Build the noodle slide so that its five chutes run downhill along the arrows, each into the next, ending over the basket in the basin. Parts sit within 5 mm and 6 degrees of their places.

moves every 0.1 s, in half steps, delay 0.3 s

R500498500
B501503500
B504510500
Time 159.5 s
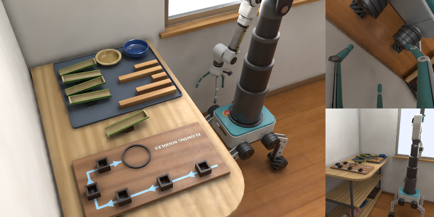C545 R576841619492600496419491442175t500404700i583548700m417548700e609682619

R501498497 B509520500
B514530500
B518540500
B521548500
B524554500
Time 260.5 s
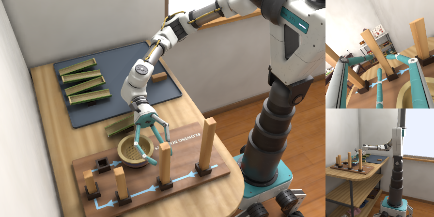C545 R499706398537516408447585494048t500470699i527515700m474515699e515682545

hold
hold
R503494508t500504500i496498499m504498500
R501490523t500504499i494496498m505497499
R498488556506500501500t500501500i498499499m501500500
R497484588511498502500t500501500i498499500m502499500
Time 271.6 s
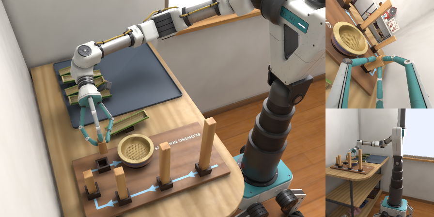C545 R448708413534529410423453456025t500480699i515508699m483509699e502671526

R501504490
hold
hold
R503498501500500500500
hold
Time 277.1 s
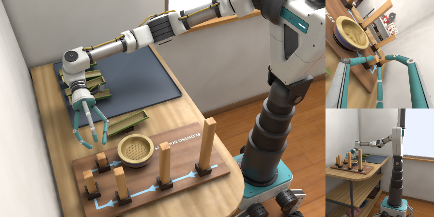C545 R444711417536528411424453455038t500474699i522513700m478513699e500668519

R519496526 B510509500
R521496532 B511509500
R523496535 B512509500
R520498535 B512509500
R519498533 B511509500
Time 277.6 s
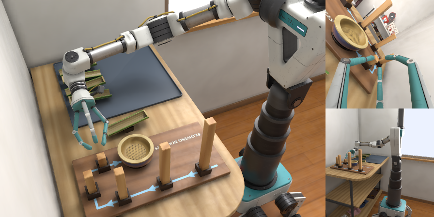C545 R444711416536528411424453455038t500474699i522513700m478513699e499670521

R519496530 B510508500
R518496524 B508507500
R515496519 B506505500
R510498512
hold
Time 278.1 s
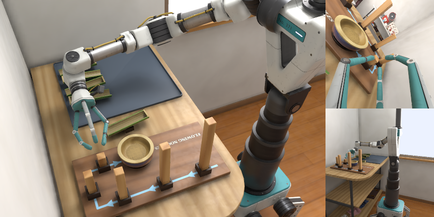C545 R444711416536528411424453455038t500474699i522513700m478513699e499672523

hold
hold
hold
hold
R500492507t500498500i501501500m498501500
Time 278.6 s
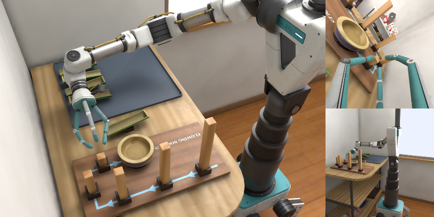C545 R445711417536528411424453455038t500474699i522513700m478513699e499672524

R494488520t500492500i506504500m493504500
R479480549508502497500t500488500i511506500m489506500
R468474573516504492500t500490500
R462472586527508487500
R462476586536512482500
R466480581542514480500
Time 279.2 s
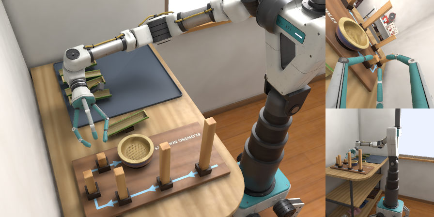C545 R443710421536529411424454454057t500465699i530517700m470517699e498670526

R468484575544516479500e485444524
R468484575545518481500
R468486573545520481500
R468486573543522482500
R470488572543522482500
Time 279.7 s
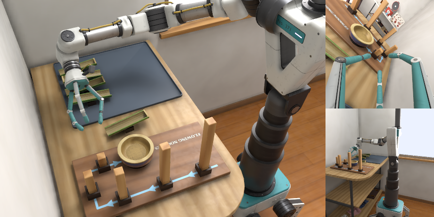C545 R435707438533546418415476452063t500462699i533519700m467519699e496660532

R468490573542524485500
R468490573542526485500
R468492573544528486500
R468492573542528487500
R470494572540530489500
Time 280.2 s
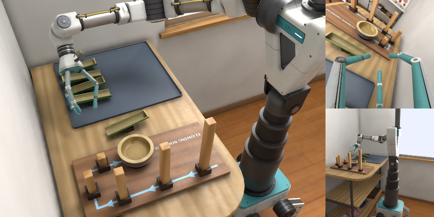C545 R428707453529564429408500462063t500462699i533519700m467519699e494652536

R470494572541530490500
R469496570540532491500e490466495
R469496570541532493500
R469498570539534494500
R469498570540534496500
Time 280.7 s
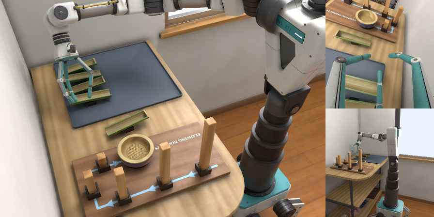C545 R421707469523580444403516483064t500462699i533519700m467519699e493646537

R470498572538536497500
R472500570537536498500
R470500569536538501500
R470502569536538501500
R470504569535538503500
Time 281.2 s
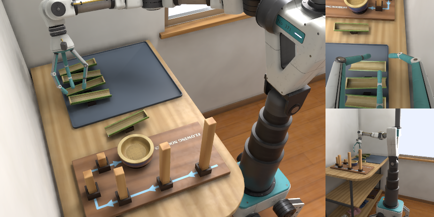C545 R413708484515591462403521511064t500462699i533519700m467519699e492641536

R470506569535538503500
R472508568535538506500
R471510566533538507500
R472512563529534508500e494494483
R473514562524528508500
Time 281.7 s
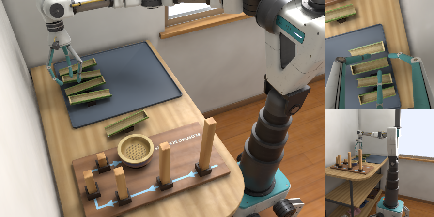C545 R406710499508598482409514539064t500462699i533519700m467519699e491639535

R476516556519520507500
R483516547512514504500
R489514531507508503500
R496510517
hold
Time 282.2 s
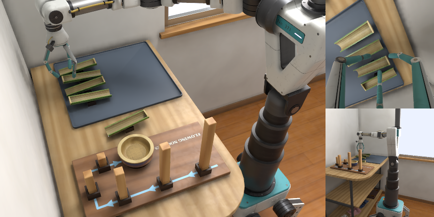C545 R400713513501600498419502558064t500462699i533519700m467519699e490638533

R504500502
hold
R504496500
hold
hold
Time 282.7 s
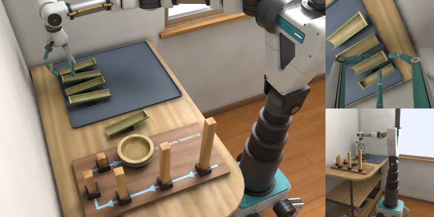C545 R398716516500600500420500560064t500462699i533519700m467519699e490639532

R506504498
R506516498
R506528498
R506534498
R505536497
R506536498
R504528500
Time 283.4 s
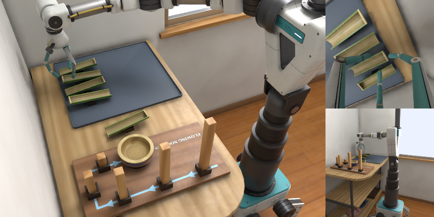C545 R398719516500600500420500560064t500462699i533519700m467519699e490641532

R504518500
hold
hold
R506498498
hold
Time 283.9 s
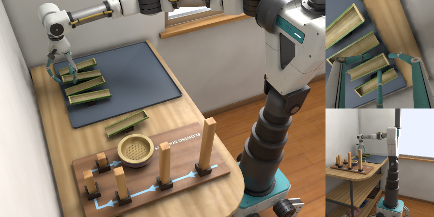C545 R398725516500600500420500560064t500462699i533519700m467519699e490643531

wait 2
Rt500502500i497499500m502499500
Rt500505500i495498500m504498500
hold
Rt500505500i495497500m504498500
Rt500505500i495497500m504498500
Rt500505500i495497500m504498500
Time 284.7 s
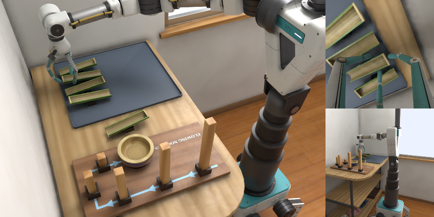C545 R399725516500600500420500560056t500466699i529517700m470517699e490643531

Rt500505500i495497500m504498500
Rt500501500i498499500m501499500
Rt500505499i494496498m507495498
Ri494496498
Rt500507498i493496498m508494498
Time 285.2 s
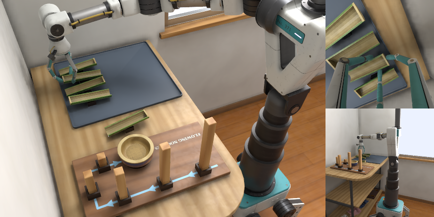C545 R399725516500600500420500560047t500471700i524514700m473516700e490643531

R504488500i495498499
R504478500
R504460500t500505499
R506444498i496497499
R506432498
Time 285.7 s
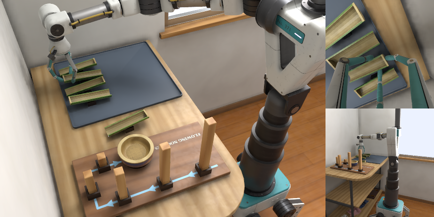C545 R399724516500600500420500560043t500472699i522513699m474516699e490643531

R505430497
R503444498m507493498
R504462500
hold
hold
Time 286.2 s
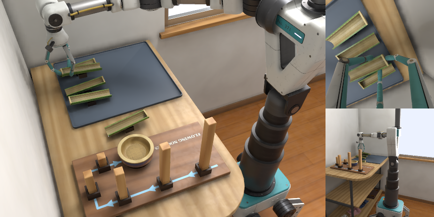C545 R399714516500600500420500560043t500472699i522513699m474516699e490639533

hold
hold
R508490490
R513484475e501490497
R523474443i497498499m506493498
R533468410
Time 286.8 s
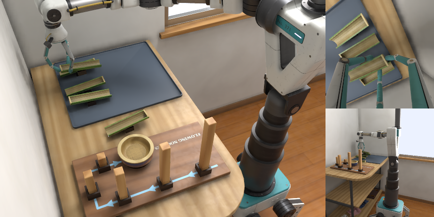C545 R399711516500600500420500560043t500472699i522513699m474515699e490638533

R540464381
R546464364
R549466357
R549470354e486496459
R549474354
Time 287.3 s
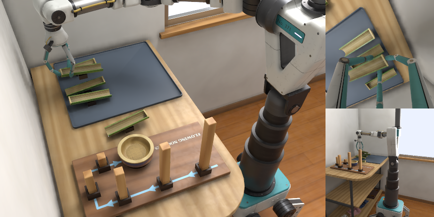C545 R404706499500600500420500560043t500471699i522513699m473515699e490637533

R551476353
R551480353500502500500
R551482353i498499500
R550484352
R550486352e483496414
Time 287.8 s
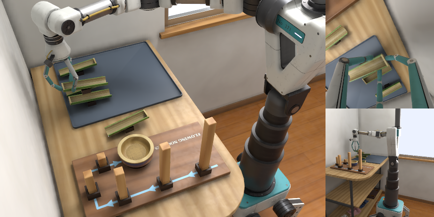C545 R413702471500600500420500560043t500471699i522513699m473515699e488637525

R550486352
R551488353
R549490354
R549494354499502498500
R548496356
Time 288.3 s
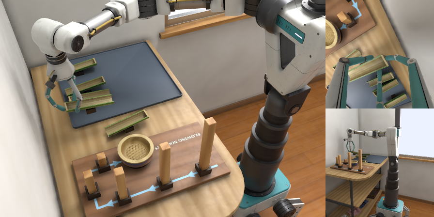C545 R422699442500600500421500561044t500471699i522513699m473515699e485636509

R547500358e507496384
R545504369500500500500e511494391
R539508387
R532512413
R523514436
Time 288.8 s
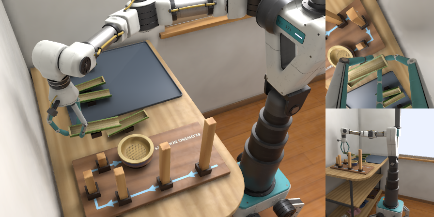C545 R430699414501600500421501562044t500471699i522513699m473515699e485636488

R516512459
hold
R508502490
hold
hold
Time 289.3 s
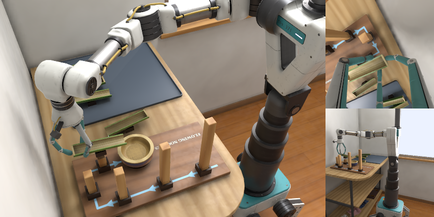C545 R434702401501600500421501562044t500471699i522513699m473515699e487637477

hold
hold
hold
R503498501i498497500m507494498
R501498502
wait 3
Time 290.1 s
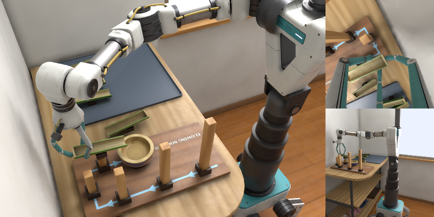C545 R435702401501600500421501562044t500471699i522513700m474515699e487637477

hold
R503500501503502501500
R503506501
R503512501
R503518501500502500500
R503524501
R503528501i497499499m507493498
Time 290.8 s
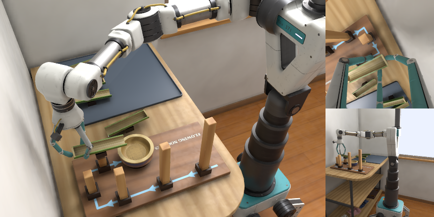C545 R434703401501600501422500562044t500471699i522513700m474515699e487637476

R503524498
R503518498
hold
hold
Rt500504500i494496499m505499500
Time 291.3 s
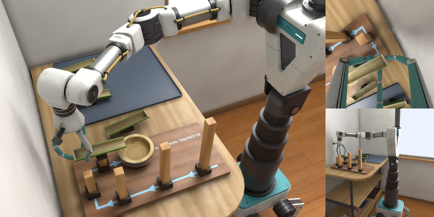C545 R434708401501600501422500563043t500472699i523513699m475515699e488640476

R503498501t500503500i494496499m503501500
Rt500503500m503500500
Rt500501501i500500501m501500502
Rt500502501i499499501
Rt500502501m501499501
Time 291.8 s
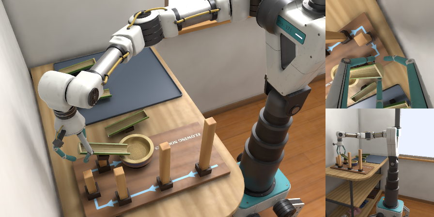C545 R434709401501600501422500563027t500479698i515509698m482510698e488641476

Rt500504500i497498500m504498500
Rt500504500i497498500m504498500
Rt500504500i497498500m504498500
Rt500504500i497499500m504498500
Rt500504500i497499500m504498500
Rt500504500i497499500m504498500
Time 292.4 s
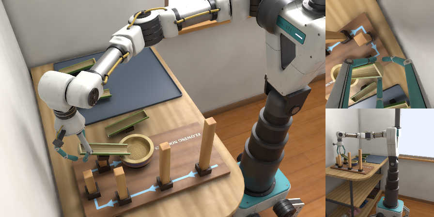C545 R434709401501600501422500563018t500484699i512507699m486508699e488641476

Rt500504500i497498500m504498500
Rt500504500i497498500m504498500
Rt500504500m504498500
Rt500504500i497498500m504497500
Rt500504500i497498501m504497500
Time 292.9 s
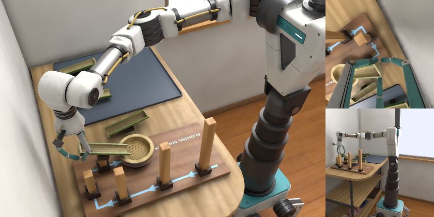C545 R434709402501600501422500563006t500490699i508505699m492505699e488641476

Rt500494500i505503501m495503500
Rt500487500i510506500m488506499
Rt500479500i514508500m482510499
Rt500482500i515509500m483509500
Rt500484500i516509500m485509500
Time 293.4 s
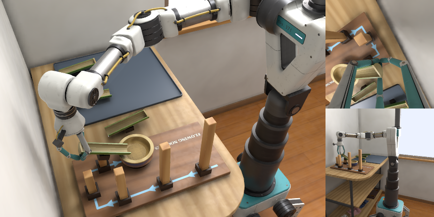C545 R434709401501600501422500563005t500490699i508504700m493505700e488641476

Rt500488500i514508500m488507500
hold
hold
Rm499500500
hold
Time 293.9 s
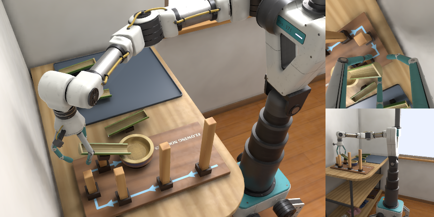C545 R434709401501600501422500563060t500463700i531518700m469518699e488641476

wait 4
R507494500499500506500
R511490502497500509500
R519484507493500519500
R525478510488500526500
R534474512486500533500
R537472514483502537500
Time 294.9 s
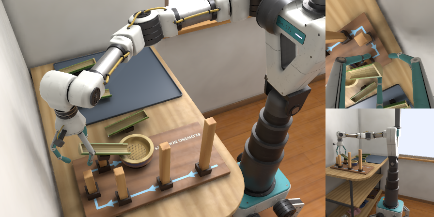C545 R435709402498600500422498563064t500461700i533519700m466519699e487641480

R538472511484502534500
R533474510486500530500
R525480505490500521500
R518488503493500514500
hold
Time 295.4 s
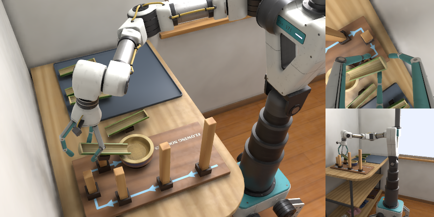C545 R439704404476597491424487564064t500461700i533519700m466519699e486645498

hold
hold
hold
hold
hold
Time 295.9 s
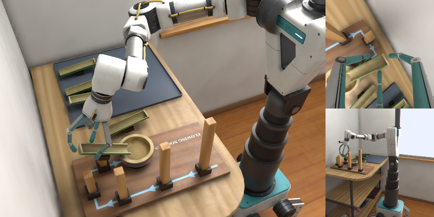C545 R441702404468594487425484565064t500461700i533519700m466519699e486647502

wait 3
R502496499t500505500i495497500m504498500
hold
Rt500505500i495497500m504498500
Rt500505500i495497500m504498500
Rt500505500i495497500m504498500
R503498498t500506500i495497500m504498500
Rt500501500i495497500m500500501
Rt500503499i495497498m504497499
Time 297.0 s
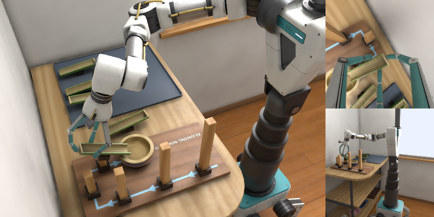C545 R441702404468594487425484565050t500469700i526515700m471516699e486646502

Rt500506498i492496497m508494497
Ri496498498m509494497
R502496499t500507498i496498499
R502492499t500506499i497498500
R499488498502500499500m506494499
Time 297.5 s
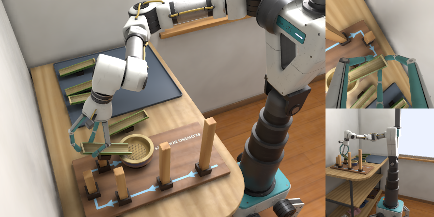C545 R441702404468594487425484565042t500472699i521512699m474516699e486647502

R496486498502500496500
R491486494505500490500e495478477
R483488492509498480500m507493498
R476492489513498473500
R473498487516498466500
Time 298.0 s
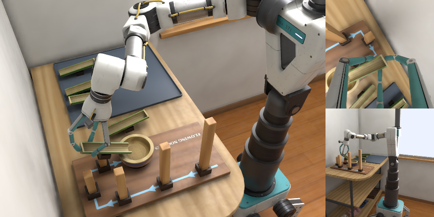C545 R440701404469594487425484565042t500472699i521512699m474516699e486645500

R471502485515498464500
R474508486514498467500
R481508489512498474500
R488506493509498480500i497499499m506493498
R495502496
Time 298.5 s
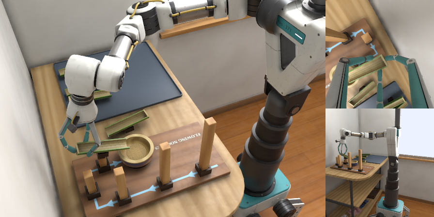C545 R436701402489599495422494563042t500472699i521512699m474516699e486639485

hold
hold
hold
Ri499498500
hold
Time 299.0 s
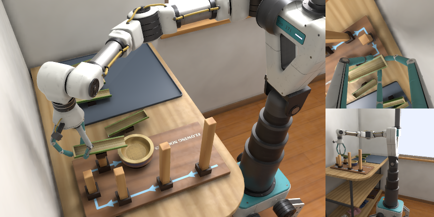C545 R434702401500600500421500562042t500472699i520513699m473515699e487638477

hold
R502500499501500497500
R500504500500498496500
R499510498498498494500
R499514498
R502516499
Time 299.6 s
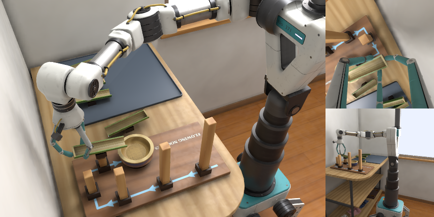C545 R434703401501600500421500562043t500472699i521512699m473515699e487638476

R503518498
R504518500
R503520501
R503516501
R503512501
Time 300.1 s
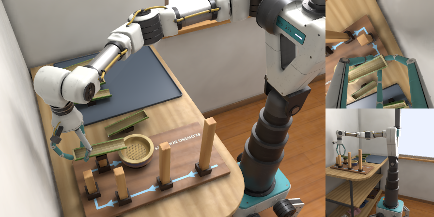C545 R434706401503600499421502561043t500472699i521512699m473515699e488639475

hold
hold
hold
hold
hold
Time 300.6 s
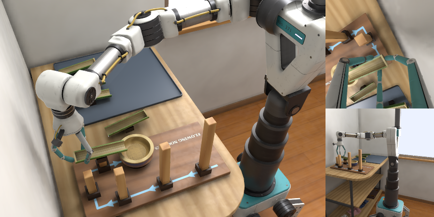C545 R434709401502600499421502561043t500472699i521512699m473515699e488641476

R503498498t500504499i498500500m505495499
Rt500501500i499500500m502498500
Rt500499500i501500500m499500500
Rt500499500i501500500m499500500
Rt500498500i502501500m498501500
Rt500498500i503502500m498501500
Rt500496500i506503500m496502500
Ri506504500m498501500
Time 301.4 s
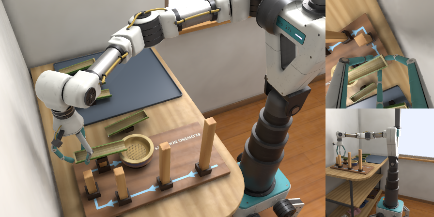C545 R434709401503600499421502561045t500470699i522512699m472516700e488641475

Ri505503500
Rt500499500m501499500
hold
hold
R503492501t500496500i504502500m497502500
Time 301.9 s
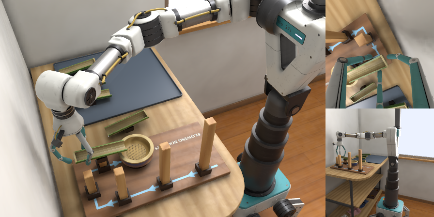C545 R434709401503600499421502561056t500466699i529517699m469518700e488641475

R503486501
R503470501
R502454503
R497440518t500499500e493468512
R491434541e488466534
R481446578e484474567
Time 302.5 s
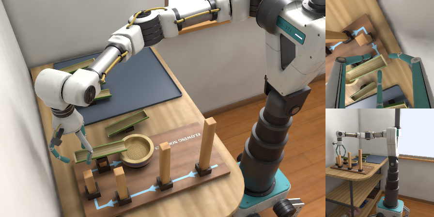C545 R434706401503600499421502561063t500462699i533519699m467519700e488639475

R474464612
R468484635
R465498646501498502500
R466510648
R465516646e502512610
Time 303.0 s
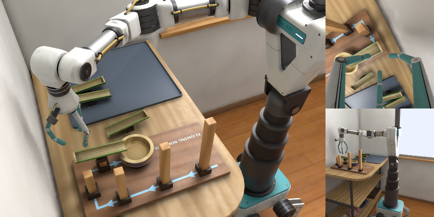C545 R430697416502600499421502561064t500462699i533519699m467519700e485635489

R467522645e506512603
R466526643e510508598
R466532643501500502500e514512593
R467536642e516510587
R468538639
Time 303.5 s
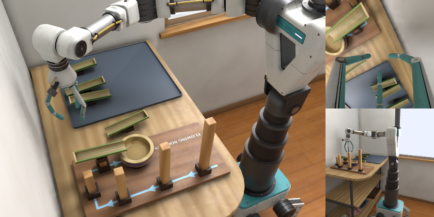C545 R422701445501600499420501560064t500462699i533519699m467519700e485638512

R469540634501500502500
R471540621
R475540606
R481536581501500502500
R489530557
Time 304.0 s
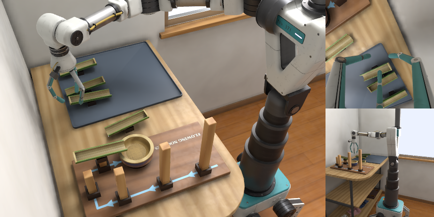C545 R415709472501600500420501560064t500462699i533519699m467519700e489640528

R494522535
R499512517
R502506506
hold
hold
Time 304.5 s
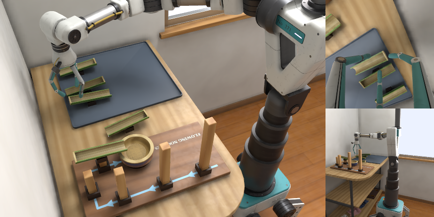C545 R412715483500600500420500560064t500462699i533519699m467519700e491642533

hold
R502506499
R503516498
R503528498
R503536498
R502538499
